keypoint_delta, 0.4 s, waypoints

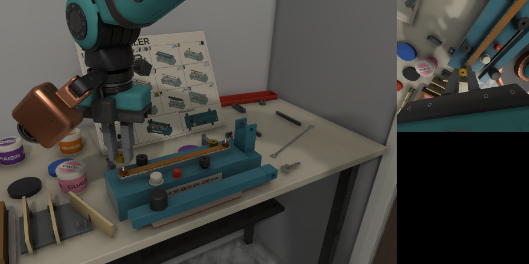R -135 278 471, 0 100 0, 98 0 -21, 18. Camera 379, 0 45 89, 100 0 0

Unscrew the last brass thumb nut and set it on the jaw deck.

R498502506528500510472500490
